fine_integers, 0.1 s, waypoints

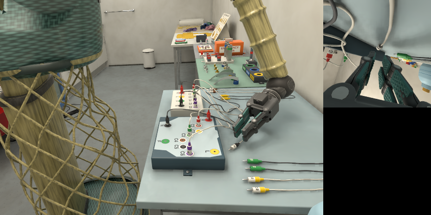R 595 -363 53, -80 -48 -36, 51 -86 0, 19. Base. Camera 290 -896 424, 10 90 -43, 99 -15 -7
59546,-36331,5331,22847,6257,-15699,1900,0,0,0

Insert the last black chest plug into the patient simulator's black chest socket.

58548,-36608,4499,22903,6261,-15634,1849,33,2,-1
